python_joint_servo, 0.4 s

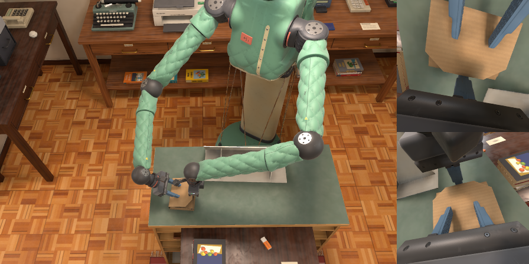R joints 52 22 -58 64 -78 83 -88, 861 -22 911, -35 68 -64, 89 45 0, 50. L joints 84 25 -112 86 -95 65 0, 821 57 900, 0 0 -100, -89 -46 0, 0. Torso joints 849. Base. Camera 1408 502 2451, -48 -33 -82, -53 85 -3
right.servo_j([0.915, 0.379, -1.019, 1.120, -1.358, 1.449, -1.536])
right.gripper.move(0.050)
left.servo_j([1.459, 0.441, -1.949, 1.502, -1.664, 1.136, 0.007])
left.gripper.move(0.000)
torso.move(0.849)
base.move(0.000, 0.000, 0.000)

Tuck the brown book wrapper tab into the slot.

right.servo_j([0.916, 0.377, -1.020, 1.117, -1.358, 1.449, -1.538])
left.servo_j([1.452, 0.441, -1.951, 1.495, -1.667, 1.130, 0.003])
